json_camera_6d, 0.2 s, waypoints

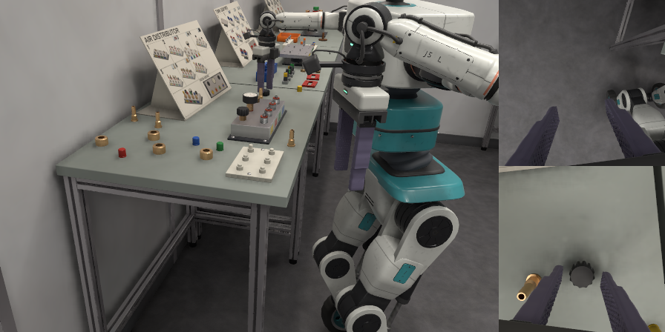R 62 -310 1808, -2 90 43, 55 -35 76, 55. L 178 13 820, -3 90 43, -15 -43 89, 68. Base. Camera 1390, 2 -90 -43
{"right": {"position": [0.062, -0.310, 1.808], "rotation": [-0.833, -0.254, 0.491, 0.552, -0.348, 0.758], "gripper": 0.055}, "left": {"position": [0.178, 0.013, 0.820], "rotation": [-0.988, 0.042, -0.147, -0.151, -0.432, 0.889], "gripper": 0.068}, "base": [0.000, 0.000, 0.000]}

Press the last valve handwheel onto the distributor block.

{"right": {"position": [0.062, -0.299, 1.813], "rotation": [-0.834, -0.255, 0.490, 0.552, -0.347, 0.759], "gripper": 0.055}, "left": {"position": [0.178, 0.013, 0.820], "rotation": [-0.988, 0.042, -0.148, -0.151, -0.431, 0.889], "gripper": 0.068}, "base": [0.000, 0.000, 0.000]}
